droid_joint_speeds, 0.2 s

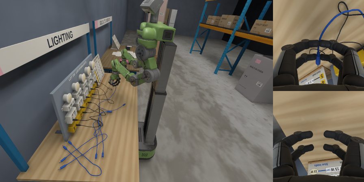R joints 56 -33 71 66 133 130 -3, 271 -485 918, 0 0 -100, 18 98 0, 22, tips 18 -19 131, 18 19 131, -18 19 131, -18 -20 131. L joints -47 -30 71 62 43 -123 -49, 339 -80 923, 5 -6 -100, 76 66 0, 0, tips 19 7 130, 18 -5 130, -18 -11 129, -18 11 128. Torso joints 799. Base. Camera 180 1116 1636, -6 -84 -54, -100 1 10

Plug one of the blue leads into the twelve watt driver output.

[0.00, 0.00, 0.00, 0.00, 0.00, 0.00, 0.00, 0.82, 0.000, 0.000, 0.000, 0.000, 0.000, 0.000, 0.000, 0.000, 0.000, 0.000, 0.000, 0.000, -0.16, 0.61, -0.03, -0.62, -0.25, 0.18, 1.25, 1.00, 0.000, 0.000, 0.000, 0.000, 0.000, 0.000, 0.000, 0.000, 0.000, 0.000, 0.000, 0.000, 0.000, 0.000, 0.000, 0.00]
